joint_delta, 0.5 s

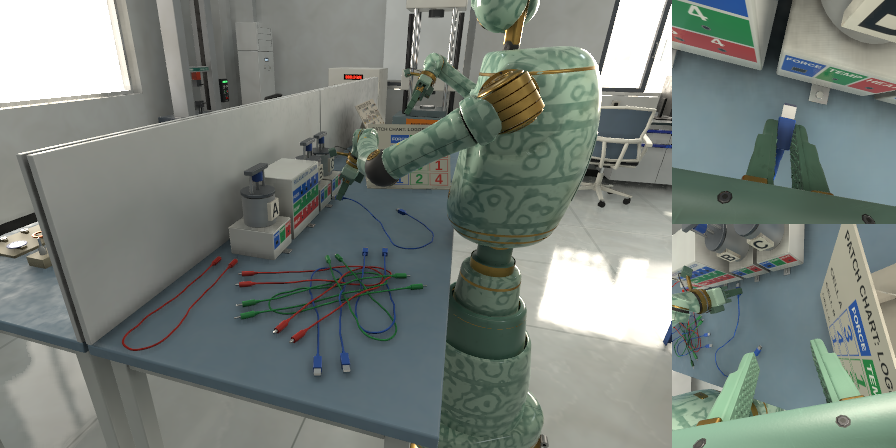R joints -15 68 51 106 -111 121 141, 353 -459 314, 35 55 -75, 26 -83 -49, 50. L joints 60 -4 -74 74 63 -106 107, 507 -71 61, 40 0 -92, 4 -100 2, 14. Torso joints 385. Base. Camera 122 1119 499, 29 -87 -40, -95 -32 1

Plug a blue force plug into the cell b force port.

L504492500456480548460486 B500500500
